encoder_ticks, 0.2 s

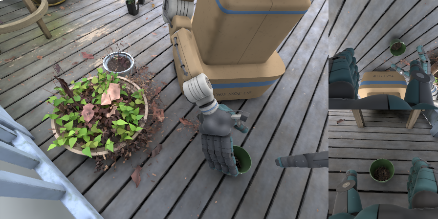R joints 12 11 98 51 -48 31, 551 -142 168, 54 54 -64, 71 -71 1, 156, tips 0 -96 181, 43 93 184, 14 93 184, -14 93 184, -43 93 184. L joints 73 -5 62 4 -116 115, 648 -2 321, -20 0 -98, 0 -100 0, 156, tips 0 97 180, 43 -93 183, 14 -93 183, -14 -93 183, -43 -93 183. Torso joints 24. Camera 708 -452 729, -51 12 -85, 12 99 6
2188,2179,3162,2625,1499,2406,156,0,-96,181,43,93,184,14,93,184,-14,93,184,-43,93,184,2882,1987,2754,2096,728,3361,156,0,97,180,43,-93,183,14,-93,183,-14,-93,183,-43,-93,183,24

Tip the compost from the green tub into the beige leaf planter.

2217,2154,3088,2632,1529,2359,143,0,-85,181,43,81,184,14,81,184,-14,81,184,-43,81,184,2882,1987,2754,2096,728,3361,156,0,97,180,43,-93,183,14,-93,183,-14,-93,183,-43,-93,183,24
